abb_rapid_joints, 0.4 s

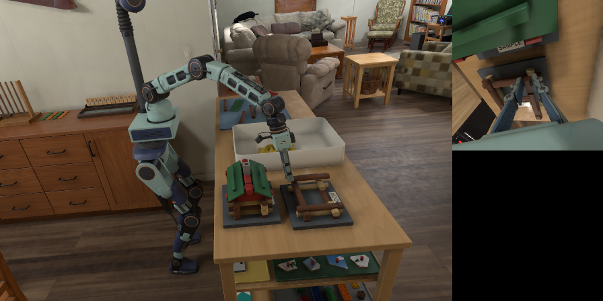R joints 38 62 -3 53 -1 50 -39, 595 -476 96, 17 -21 -96, 0 98 -21, 23. Torso joints 389. Base. Camera 383 -1431 764, -2 87 -49, 100 -3 -9
MoveAbsJ [37.7,61.9,-2.8,53.1,-0.9,49.9,-39.3], vmax, fine, tool0;
g_MoveTo 22.7;
Set_torso [388.6];
Set_base [0.0,0.0,0.0];

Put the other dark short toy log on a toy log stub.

MoveAbsJ [37.8,63.8,-2.6,53.4,-1.0,47.7,-39.6], vmax, fine, tool0;
g_MoveTo 0.0;
Set_base [0.0,-0.1,0.0];
